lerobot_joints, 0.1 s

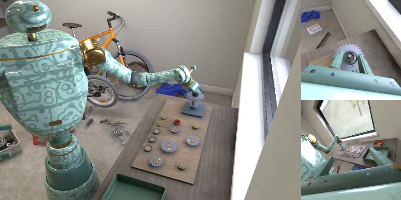R joints 22 48 -13 114 -73 73 -70, 401 -153 351, 7 99 -7, 98 -9 -19, 110. L joints -12 40 55 91 36 -107 -94, 160 793 165, -15 65 -74, 98 18 -4, 43. Torso joints 438. Base. Camera 1153 25 919, -75 35 -56, 43 90 0
{"right_j1.pos": 22.4, "right_j2.pos": 48.0, "right_j3.pos": -13.3, "right_j4.pos": 113.8, "right_j5.pos": -73.0, "right_j6.pos": 72.9, "right_j7.pos": -69.8, "right_grip.pos": 100, "left_j1.pos": -12.2, "left_j2.pos": 39.8, "left_j3.pos": 55.0, "left_j4.pos": 90.6, "left_j5.pos": 36.0, "left_j6.pos": -107.0, "left_j7.pos": -94.4, "left_grip.pos": 39, "t1.pos": 437.9, "forward.pos": 0.0, "left.pos": 0.0, "turn_left.pos": 0.0}

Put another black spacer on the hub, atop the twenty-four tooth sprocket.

{"right_j1.pos": 22.3, "right_j2.pos": 48.0, "right_j3.pos": -13.3, "right_j4.pos": 113.8, "right_j5.pos": -72.9, "right_j6.pos": 72.9, "right_j7.pos": -69.8, "right_grip.pos": 100, "left_j1.pos": -12.1, "left_j2.pos": 40.3, "left_j3.pos": 55.0, "left_j4.pos": 89.5, "left_j5.pos": 36.3, "left_j6.pos": -107.2, "left_j7.pos": -94.9, "left_grip.pos": 28, "t1.pos": 437.9, "forward.pos": 0.0, "left.pos": -0.1, "turn_left.pos": 0.0}
